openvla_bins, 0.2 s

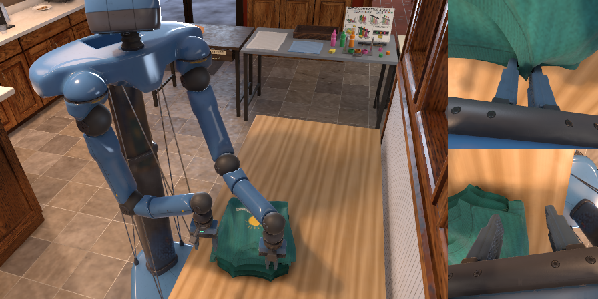R -68 361 1385, 4 81 59, -99 -5 15, 60. L 176 429 1379, 4 81 59, 99 6 -15, 19. Base. Camera 2034, -4 -81 -58

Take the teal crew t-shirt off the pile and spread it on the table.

128 128 128 128 128 128 162 128 128 128 127 128 128 31 128 128 128
